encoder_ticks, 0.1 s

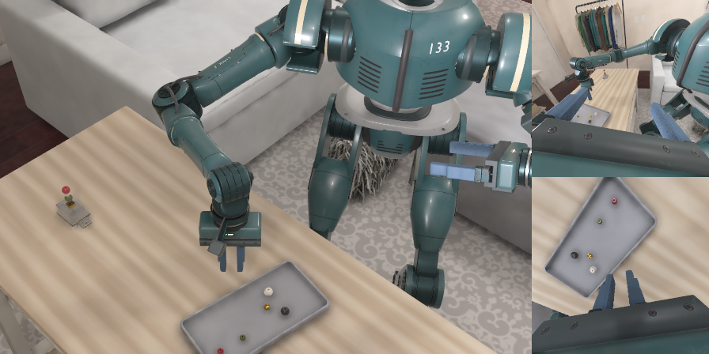R joints 67 45 -63 92 -108 98 27, 515 -253 100, 6 0 -100, 24 -97 1, 21. L joints 43 34 -12 111 -59 87 -57, 377 102 335, -20 -95 -24, -90 28 -33, 110. Torso joints 284. Base. Camera 1274 7 1119, -69 -18 -70, -25 97 0
2814,2558,1330,3091,817,3160,2357,21,2542,2439,1906,3309,1381,3036,1395,110,284,0,0,2048

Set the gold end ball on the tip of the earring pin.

2823,2467,1298,3020,808,3155,2280,21,2542,2439,1906,3309,1381,3036,1395,110,284,0,0,2048
